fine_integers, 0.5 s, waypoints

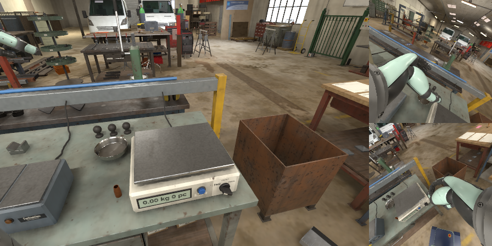R 409 -84 536, -18 72 -67, 96 -1 -28, 0, tips 33 78 95, 29 110 121, 6 40 64, -10 38 59. L 274 526 522, 84 -3 -55, -8 -100 -5, 82, tips 15 2 124, 21 -95 126, 4 -96 125, -12 -96 122. Camera 125 47 578, 71 45 -54, 53 -85 -1
40868,-8404,53562,-17739,-15500,-4703,0,3270,7812,9451,2901,11025,12120,559,4049,6386,-1001,3759,5871,27421,52574,52205,-27494,1462,-14902,8167,1530,151,12442,2101,-9470,12554,404,-9561,12526,-1247,-9619,12157

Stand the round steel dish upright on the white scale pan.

40881,-8365,53568,-17734,-15506,-4708,15,3269,7803,9449,2907,11018,12124,562,4051,6375,-988,3808,5897,33190,57791,43458,-27133,3485,-12396,4278,1525,-1890,12441,2097,-7404,12553,406,-7404,12530,-1245,-7457,12157
